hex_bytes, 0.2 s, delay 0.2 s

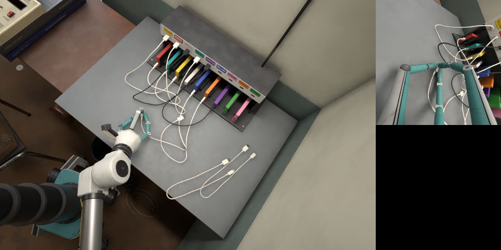R -105 824 307, 17 57 81, 94 -33 4, 6, tips 0 -11 199, 6 2 197, -7 9 199. Base. Camera 841, 8 95 31, 100 -8 0

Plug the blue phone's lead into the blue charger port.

7E78057DE82E81D74AF72800800800800800800800800800800800800
